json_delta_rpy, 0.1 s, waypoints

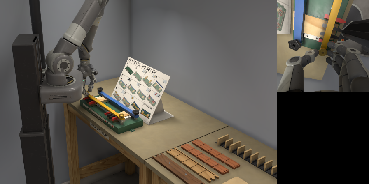R 173 323 106, 0 0 -100, -74 -67 0, 25, tips 0 -26 176, 30 23 178, 0 23 179, -30 22 178. Base. Camera 268 -1865 1053, 9 91 -40, 99 -10 0

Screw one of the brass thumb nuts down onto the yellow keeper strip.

{"arm": {"position": {"x": 0.1, "y": -0.6, "z": 0.7}, "grip": 0.05, "thumb": {"thumb_x": 0.0, "thumb_y": 18.4, "thumb_z": -8.0}, "index": {"index_x": 0.0, "index_y": -7.9, "index_z": -3.2}, "middle": {"middle_x": 0.0, "middle_y": -11.1, "middle_z": -4.0}, "ring": {"ring_x": 0.0, "ring_y": -8.9, "ring_z": -3.2}}}
